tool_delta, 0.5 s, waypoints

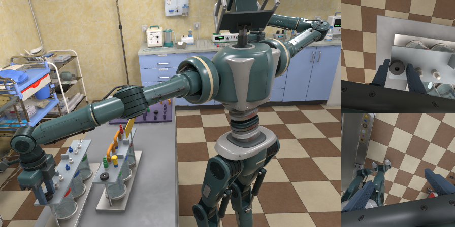R 452 392 1426, 0 100 0, 83 0 55, 110. L -418 567 579, -1 100 0, 11 0 99, 36. Base. Camera 731, -3 46 89, 100 5 0

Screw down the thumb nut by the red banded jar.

L500500500500500623487 B501500500
